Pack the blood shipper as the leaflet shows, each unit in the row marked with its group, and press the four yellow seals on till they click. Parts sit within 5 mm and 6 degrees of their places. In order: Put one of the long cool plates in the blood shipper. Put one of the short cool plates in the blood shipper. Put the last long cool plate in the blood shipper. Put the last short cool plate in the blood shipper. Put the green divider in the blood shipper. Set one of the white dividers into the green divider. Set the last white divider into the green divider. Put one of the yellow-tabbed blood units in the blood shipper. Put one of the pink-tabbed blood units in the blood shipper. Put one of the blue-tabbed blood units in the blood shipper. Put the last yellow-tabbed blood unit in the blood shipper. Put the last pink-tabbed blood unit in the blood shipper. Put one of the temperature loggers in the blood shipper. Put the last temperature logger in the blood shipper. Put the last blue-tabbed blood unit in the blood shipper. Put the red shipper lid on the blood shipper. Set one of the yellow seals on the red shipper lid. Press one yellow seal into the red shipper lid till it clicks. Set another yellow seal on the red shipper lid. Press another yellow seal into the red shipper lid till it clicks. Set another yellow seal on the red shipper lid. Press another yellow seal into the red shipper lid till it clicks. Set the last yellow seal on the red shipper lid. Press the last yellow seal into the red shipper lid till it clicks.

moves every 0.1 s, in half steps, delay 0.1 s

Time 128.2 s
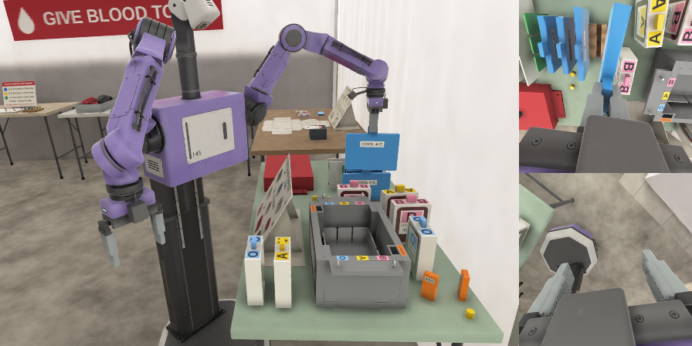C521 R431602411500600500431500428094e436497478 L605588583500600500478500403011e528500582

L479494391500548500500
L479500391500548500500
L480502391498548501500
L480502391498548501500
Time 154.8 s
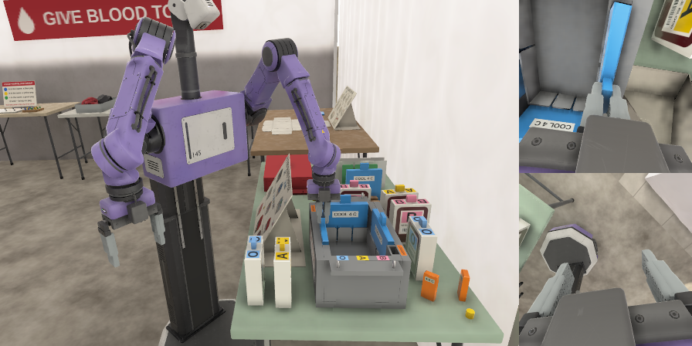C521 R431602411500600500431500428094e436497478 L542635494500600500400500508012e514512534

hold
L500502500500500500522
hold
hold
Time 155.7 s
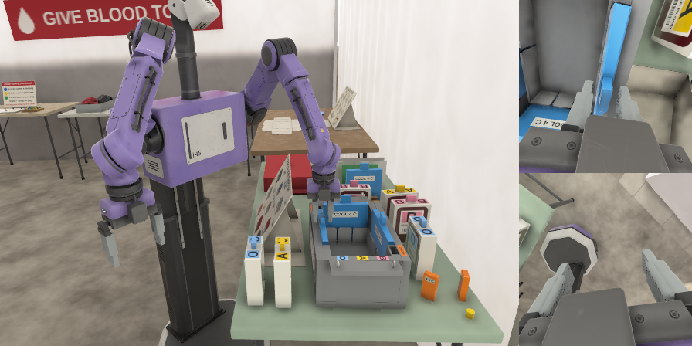C521 R431602410500600500431500428094e436497478 L543633494500600500400500508033e513510535

L523432545501518502500e495456558
L539446572501528502500
L553466595501536502500
L560480611500540500500
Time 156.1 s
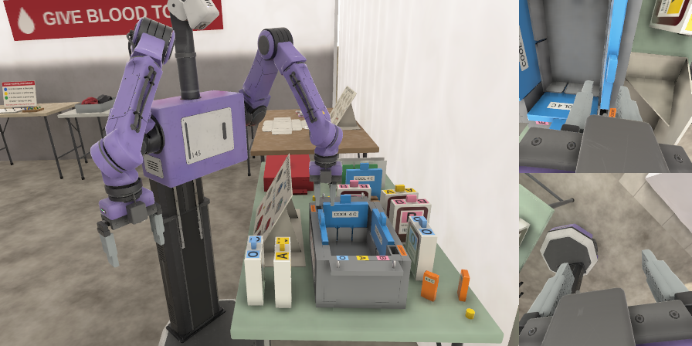C521 R430602410500600500431500428094e436498478 L546621501499600500401500517033e512503545

L563492621500544500500
L564498625502544499500
L566502624502546499500
L566504624501546497500
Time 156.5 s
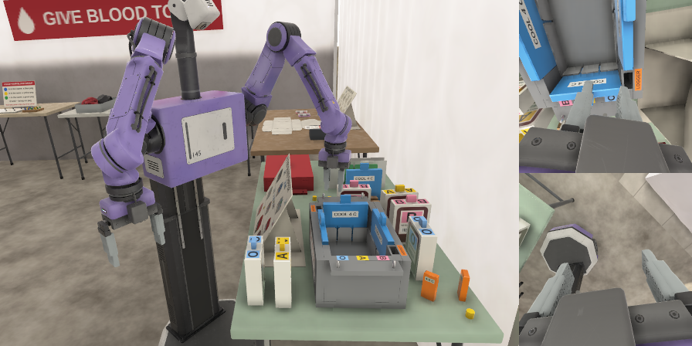C521 R431602411500600500431500428094e436498478 L556618520499600499409499541033e520499560

L567506626501546497500
L567506626502544499500
L567506626502544499500
L569504625502544499500
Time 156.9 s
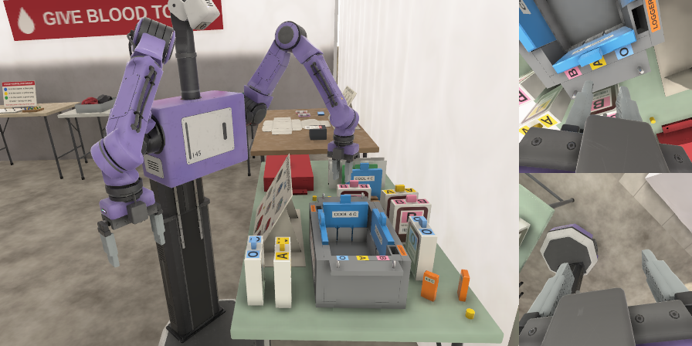C521 R431602411500600500431500428094e436498478 L569619544499600500425500566033e529501582

L569504625501546497500
L569504625501546497500e513524582
L567506626501546497500e510520560
L567504628502544499500e508518539
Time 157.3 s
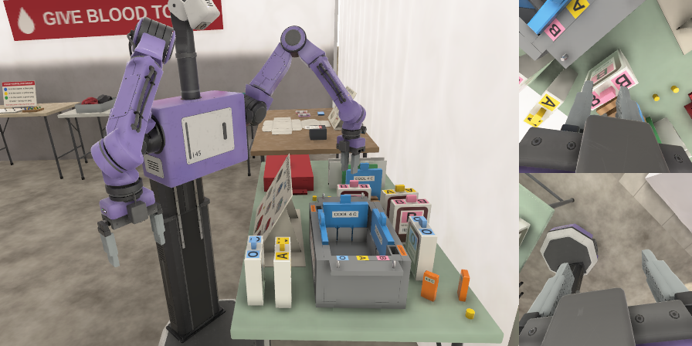C521 R431602411500600500431500428094e436498478 L579620563500600500443500582033e531504595

L567504626502544499500e511518528
L569502625502544499500e515522522
L569504625501546497500e519524521
L569506627501546497500e522534531
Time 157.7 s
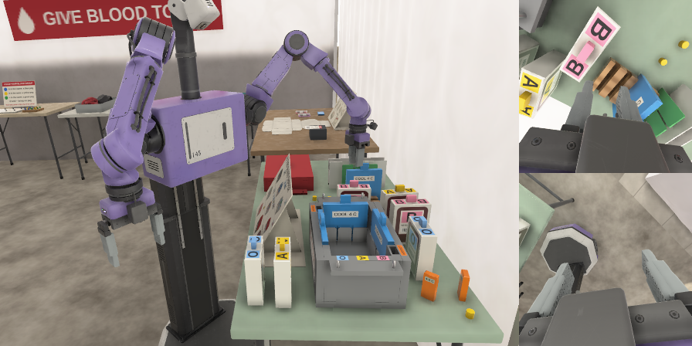C521 R431602411500600500431500428094e436497478 L591621584499600500467500594033e533508601

L566508624499544498500e523546547
L564512618500542500500
L554518600502536499500
L541528577501528497500
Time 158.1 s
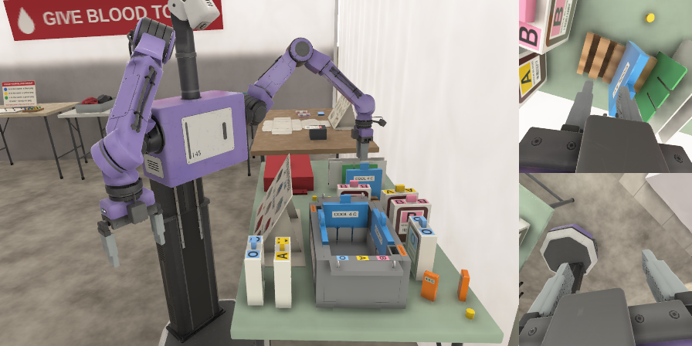C521 R431602411500600500431500428094e436497478 L602622605499600499493501600033e537515609

L525528547501518497500
L513518523
hold
hold
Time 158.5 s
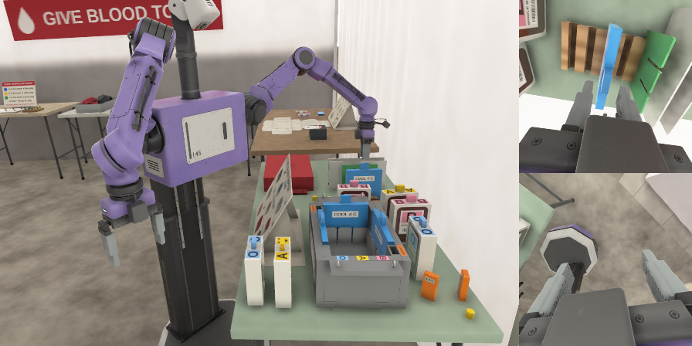C521 R431602411500600500431500428094e436497478 L608627616500600500506500600033e540523615

hold
hold
hold
L500524500
L502546499
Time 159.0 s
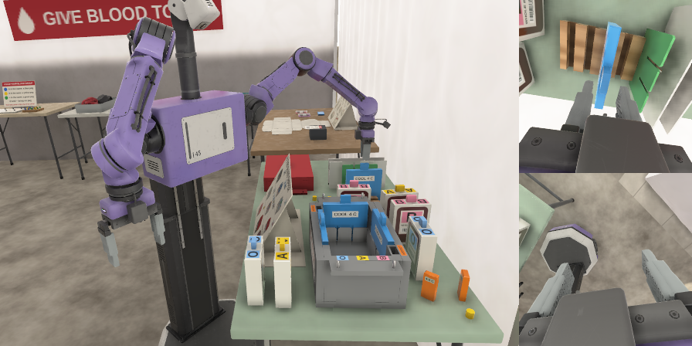C521 R431602411500600500431500428094e436497478 L608627616500600500506500600033e540523615

L502560499
L502552499
L500534500
L499516498
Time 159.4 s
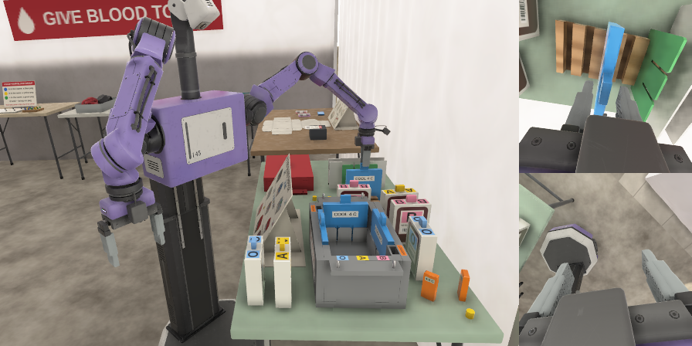C521 R431602411500600500431500428094e436497478 L608635616500600500506500600033e543528615

hold
hold
L500500500
L500502500500500500466
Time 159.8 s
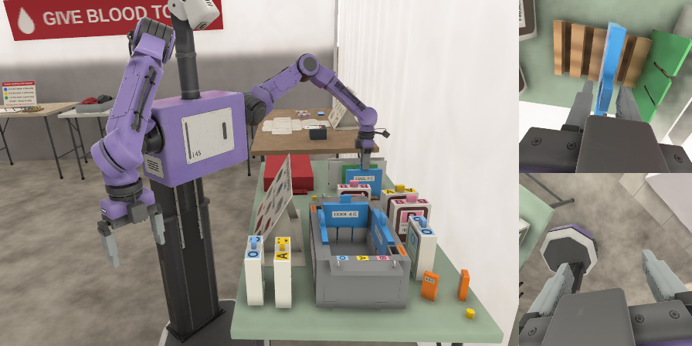C521 R430602411500600500431500428094e436497478 L608637615500600500506500600033e543529615

hold
L500502500
hold
hold
hold
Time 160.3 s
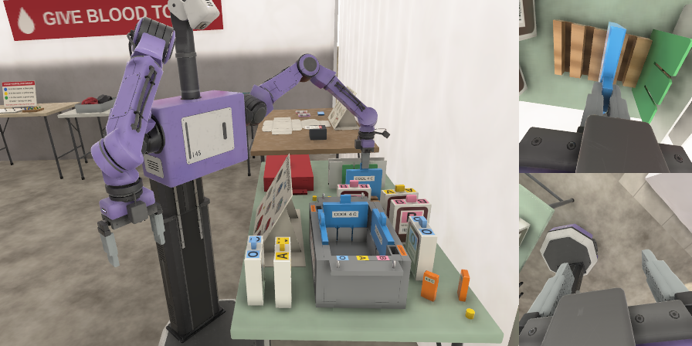C521 R430602411500600500431500428094e436497478 L608637615500600500506500600011e544529615

L498490501
L498474501
L500446500
L500418500
L500390500500500500500
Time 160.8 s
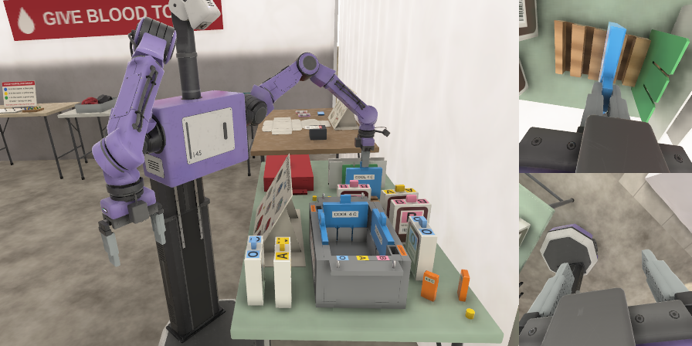C521 R431602411500600500431500428094e436498478 L608634616500600500506500600011e542527615

L498372501e462436480
L500364500e464432465
L500362500e464432453
L499370498e468440451
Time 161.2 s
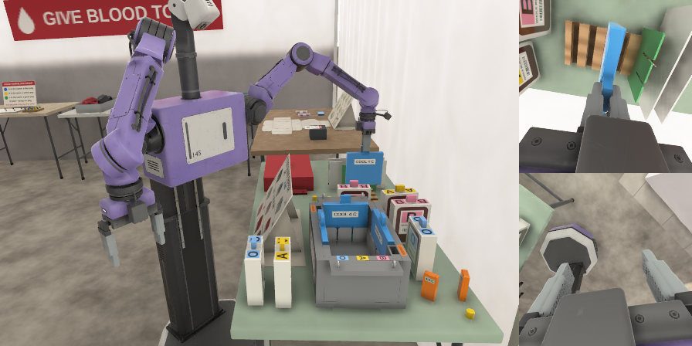C521 R431602411500600500431500428094e436498478 L608615616499600499506501600011e536517613

L498378494e471448455
L492398475e472454456
L488418454e471458455
L478442423e470460451
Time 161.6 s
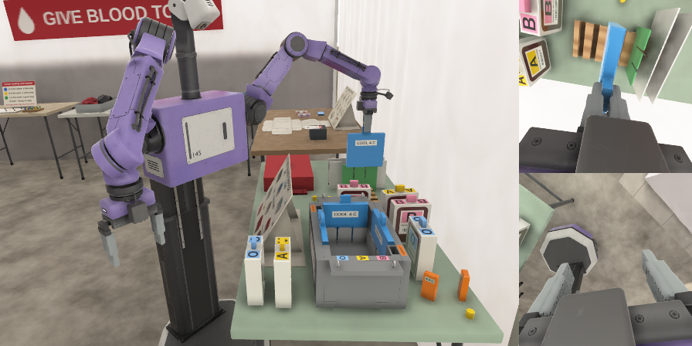C521 R431602411500600500431500428094e436497478 L608592614500600499506501600011e530505603

L473458400
L467472380
L464482371
L461490368
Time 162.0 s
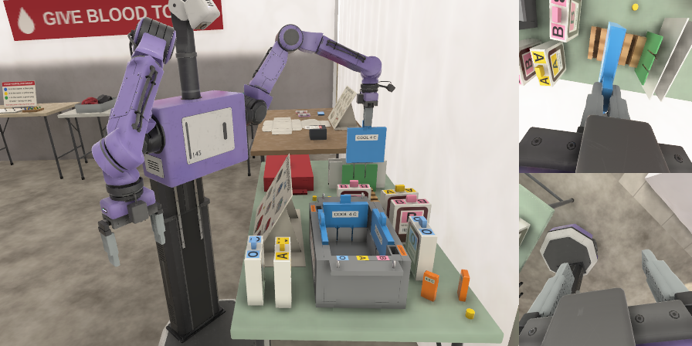C521 R431602411500600500431500428094e436498478 L603586596500600500506500600011e524499594

L461496368
L461498368e478482438
L463498367e480486435
L463498367500502500500e482488435
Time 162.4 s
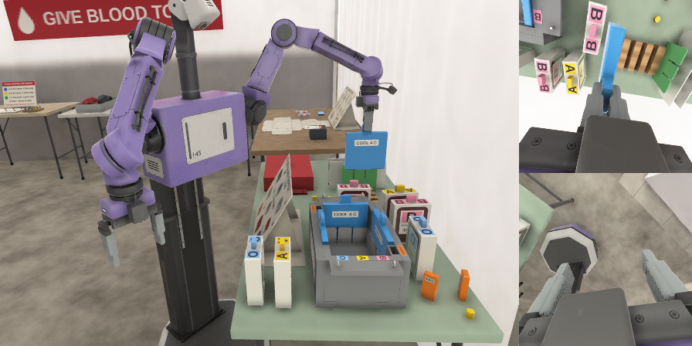C521 R431602411500600500431500428094e436498478 L597585577500600500506500600011e521496586

L463496367e482492436
L461496370e483496438
L461498370e483500438
L461498370e485504438
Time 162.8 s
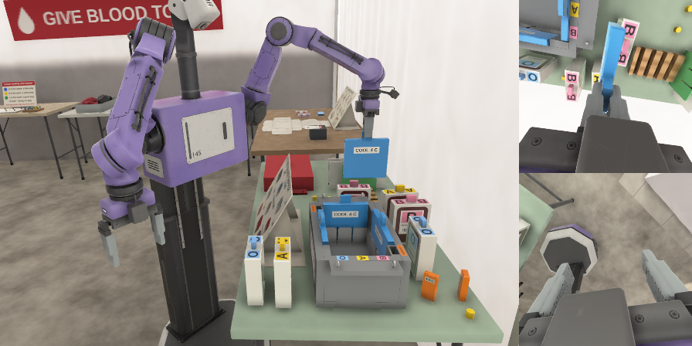C521 R431602411500600500431500428094e436497478 L591585554500600500507500600011e518495575

L463498367e487506437
L463496367e489510437
L463496369e489512437
L461496370e490516436
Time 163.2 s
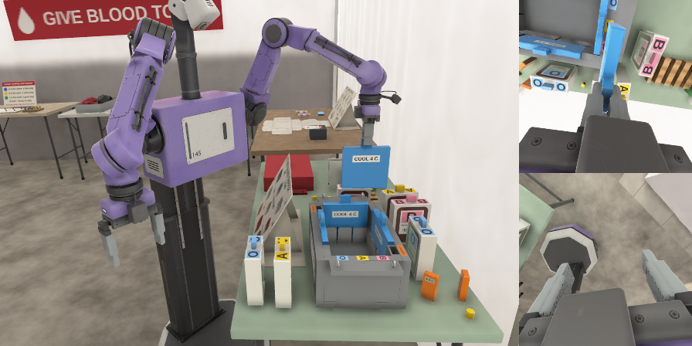C521 R431602411500600500431500428094e436498478 L584585528500600500507500600011e515496561

L463498369e492520435
L463498369e492524435
L463498369e494530435
L463496369
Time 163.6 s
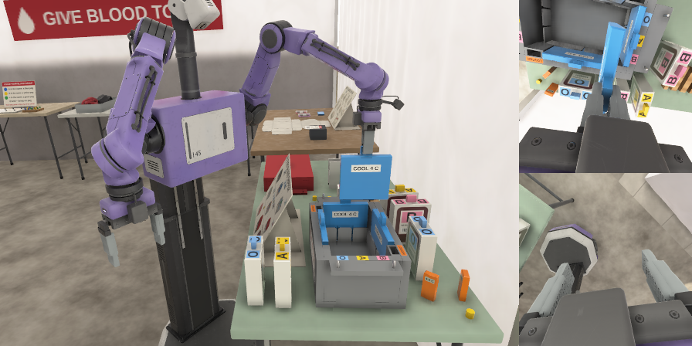C521 R431602411500600500431500428094e436497478 L578585509500600500507500600011e514499553

L463496369
L463498369
L461502370
L461506370
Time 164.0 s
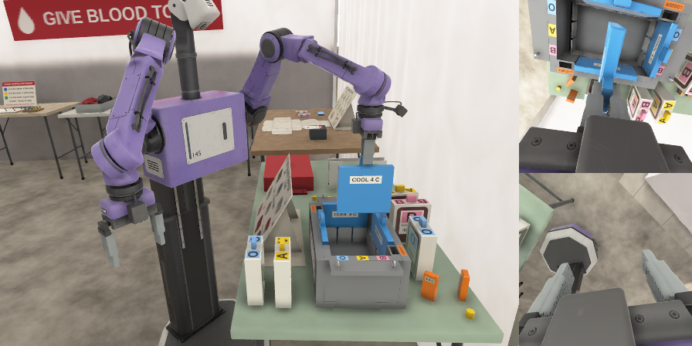C521 R431602410500600500431500428094e436498478 L571585486500600500507500600011e514506541

L463512375e521566441
L470522390e529568451
L476534411e527566458
L486546442e520554469
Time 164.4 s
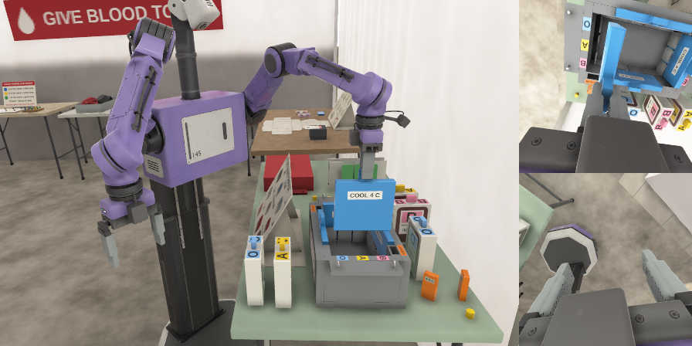C521 R431602410500600500431500428094e436497478 L565588464500600501507499600011e517517531

L492550469
L496536489
L497518499
L499502503
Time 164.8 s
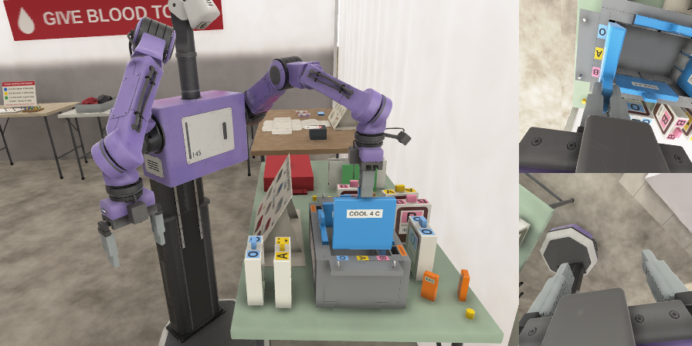C521 R431602410500600500431500428094e436497478 L563596456500600500507500600011e519525526

hold
hold
hold
hold
L501508502
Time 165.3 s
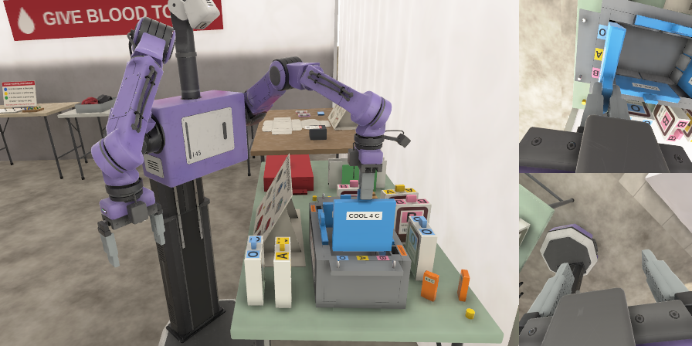C521 R431602410500600500431500428094e436497478 L563597456500600500507500600011e519525526

L501518504501502497500
L499530504e511508503
L499536503
L498548501
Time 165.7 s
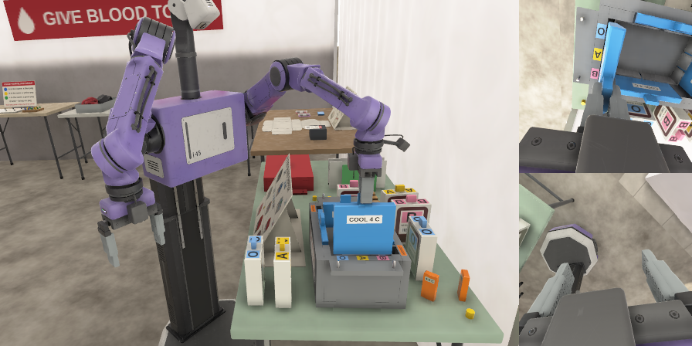C521 R431602410500600500431500428094e436497478 L563601456501600501508499600011e519525526

L501560502
L501570502
L499574503
L498564501
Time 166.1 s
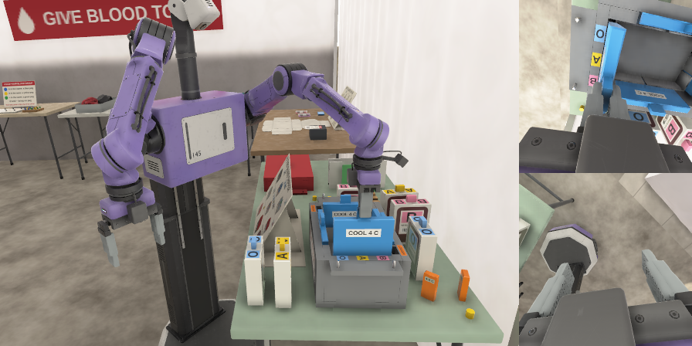C521 R431602410500600500431500428094e436498478 L563612456501600500508500600011e522529525

L498552501
L500548500
L500550500
L498560501
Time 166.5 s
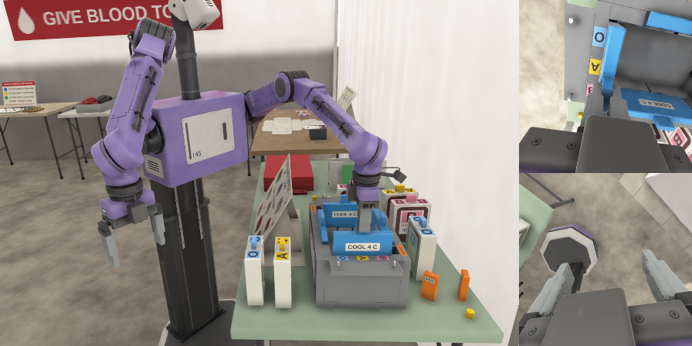C521 R431602410500600500431500428094e436498478 L563622456501600500508500600011e523534523

L499564503
L499556503
L499542503
L498522501
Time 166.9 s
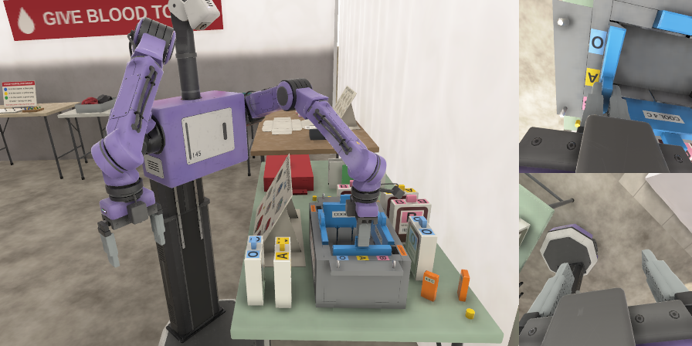C521 R431602410500600500431500428094e436498478 L563633456501600500508500600011e524541521

hold
hold
hold
L500500500
hold
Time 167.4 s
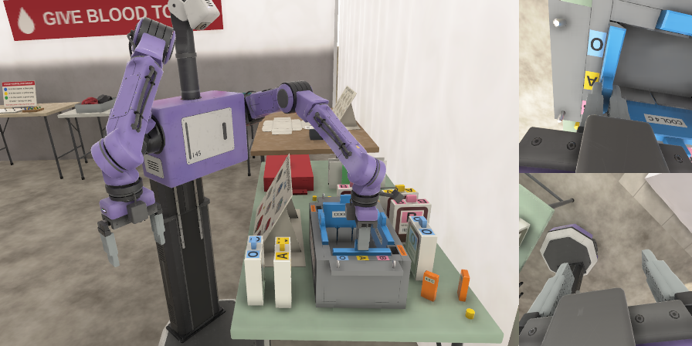C521 R431602411500600500431500428094e436498478 L563634457501600500508500600011e524542521

hold
L498502501500500500522
hold
hold
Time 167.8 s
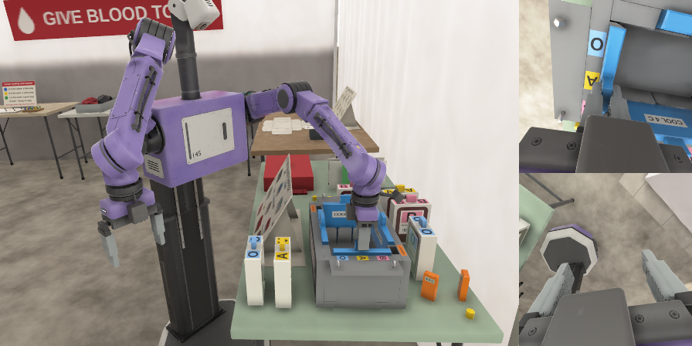C521 R431602411500600500431500428094e436498478 L563634456501600501508499600026e524542521

hold
L500494500
L501472502
L501446504
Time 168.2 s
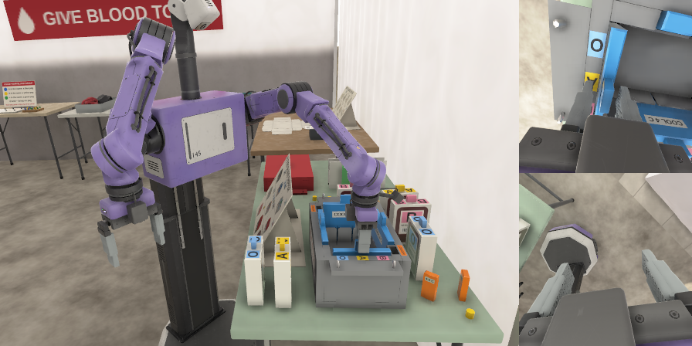C521 R431602410500600500431500428094e436498478 L563635456501600501508499600033e524542521

L505430515
L508428533
L516442564e495422537
L523458593e498416549
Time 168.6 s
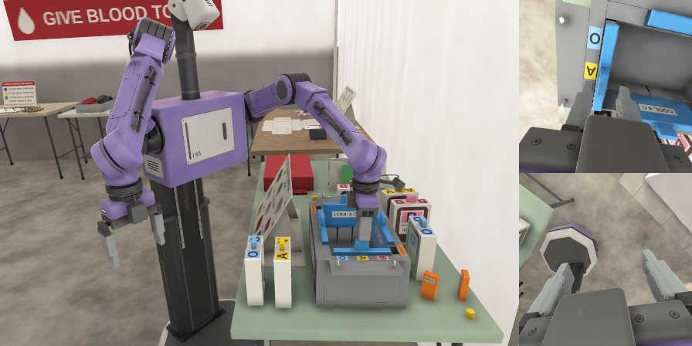C521 R430602410500600500431500428094e436498478 L564625459501600500508500600033e524534524

L529478619e504418560
L531490625e514430565
L522498591e530456564
L511500547e548484558
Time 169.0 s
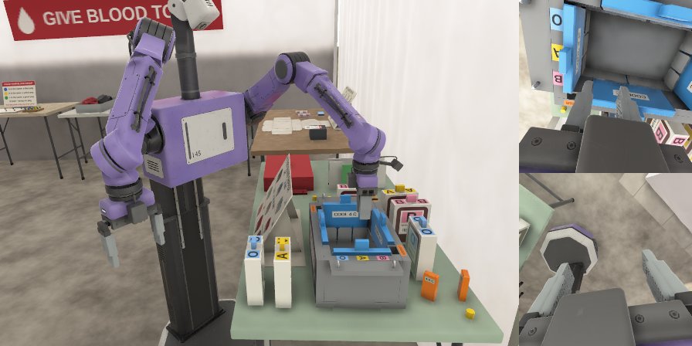C521 R431602411500600500431500428094e436498478 L569619479501600500508500600033e526518536

Le558504553
Le562516552
Le562524552
L500500500500498500500e562532552
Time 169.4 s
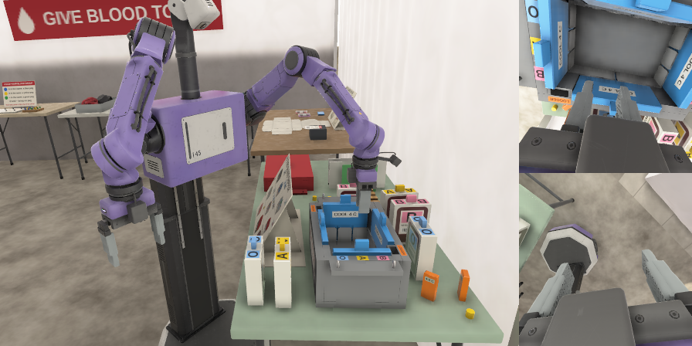C521 R431602410500600500431500428094e436497478 L569619482501600500508499600033e533518543

Le560538552
Le558546551
Le555552550
Le552558546
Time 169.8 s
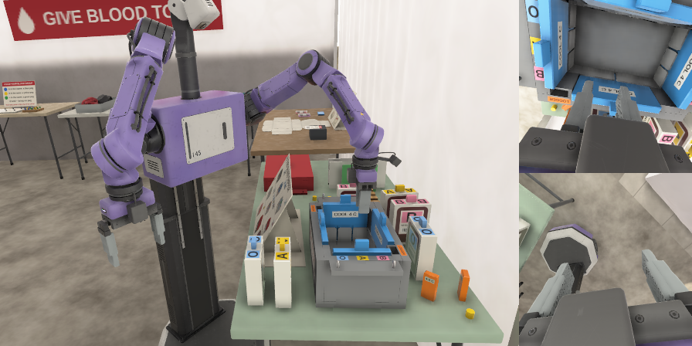C521 R431602411500600500431500428094e436497478 L569619482501600500507499600033e544525552

Le549564543
Le544568539
L507502521500500500492e537558551
L518504565e531536580
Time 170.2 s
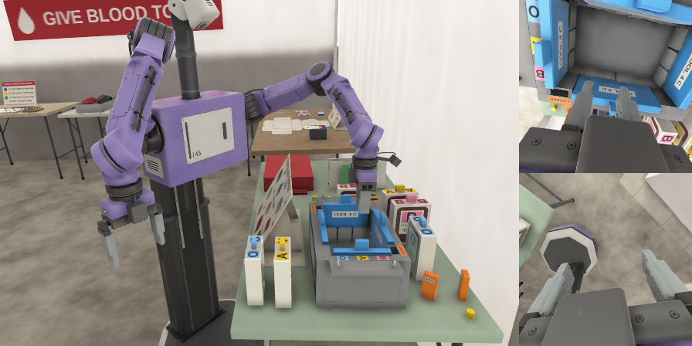C521 R431602411500600500431500428094e436497478 L569619482501600501507499600033e552535559

L529508606e526516609
L532508630e518508624
L533510638
L531512639
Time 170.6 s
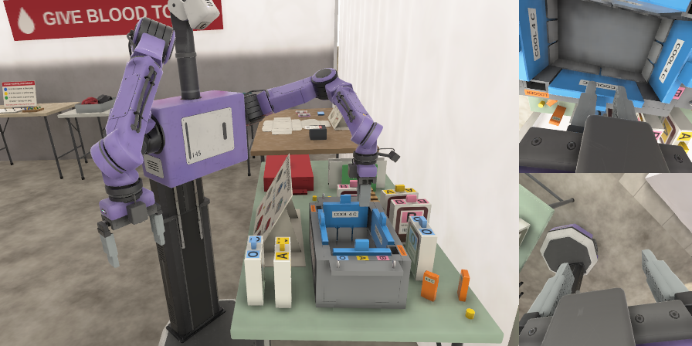C521 R431602410500600500431500428094e436497478 L574620497501600500507500600025e557540575

L530512637
L530512637501500502500
L532512637
L533512638e465554624
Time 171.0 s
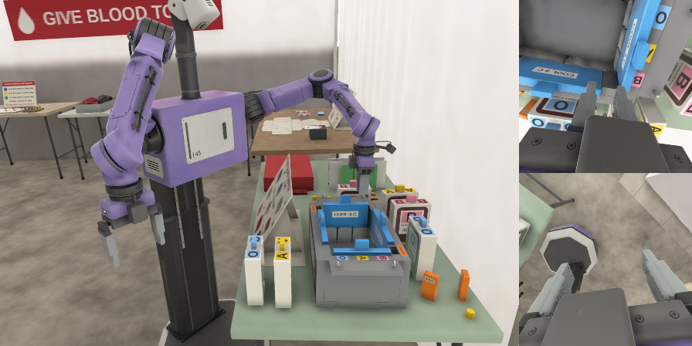C521 R431602410500600500431500428094e436497478 L579622520501600500507500600025e557543598

L533512638
L533514638
L533514638
L532514637
